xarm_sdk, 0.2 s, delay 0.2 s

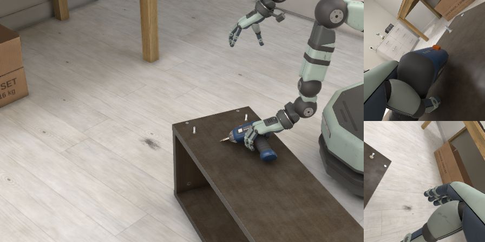R 561 -12 536, 0 0 -100, 100 0 0, 81, tips 13 -10 103, 18 89 104, 3 90 105, -11 90 102. L 559 290 333, 32 4 -95, -93 -14 -33, 19, tips 15 -25 104, 17 -60 106, 3 -52 105, -10 -48 102. Camera 785 1824 1456, 0 -83 -56, -100 1 -1
right.set_servo_cartesian([560.8, -11.8, 536.3, -179.9, 0.1, 90.0])
right.set_gripper_position(850)
right.move_thumb(12.5, -10.3, 103.3)
right.move_index(17.8, 89.0, 104.3)
right.move_middle(3.3, 89.6, 105.3)
right.move_ring(-10.6, 89.9, 102.2)
left.set_servo_cartesian([559.4, 290.4, 333.3, -160.9, -0.3, -81.6])
left.set_gripper_position(198)
left.move_thumb(14.8, -25.0, 103.9)
left.move_index(16.7, -60.2, 106.1)
left.move_middle(3.3, -52.5, 105.1)
left.move_ring(-10.2, -48.0, 102.0)

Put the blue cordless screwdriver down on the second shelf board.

right.set_servo_cartesian([561.0, -11.5, 536.2, -179.9, 0.1, 90.0])
left.set_servo_cartesian([554.1, 289.9, 331.7, -161.8, -0.2, -81.8])
left.set_gripper_position(219)
left.move_thumb(14.8, -24.0, 103.8)
left.move_index(16.7, -61.4, 105.4)
left.move_middle(3.3, -53.5, 105.1)
left.move_ring(-10.2, -48.4, 102.0)
